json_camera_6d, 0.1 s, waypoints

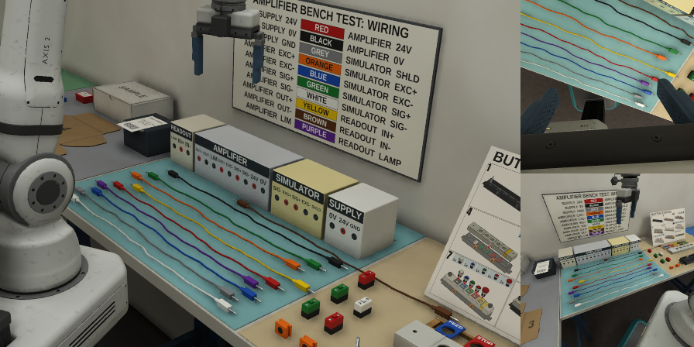R -64 -195 1319, -4 92 40, 94 17 -31, 110. Base. Camera 700, 4 -92 -40
{"arm": {"position": [-0.064, -0.195, 1.319], "rotation": [0.351, -0.358, 0.865, 0.935, 0.173, -0.308], "gripper": 0.110}, "base": [0.000, 0.000, 0.000]}

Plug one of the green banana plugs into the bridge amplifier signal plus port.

{"arm": {"position": [-0.068, -0.192, 1.327], "rotation": [0.351, -0.358, 0.865, 0.935, 0.173, -0.308], "gripper": 0.070}, "base": [-0.002, 0.000, -0.001]}
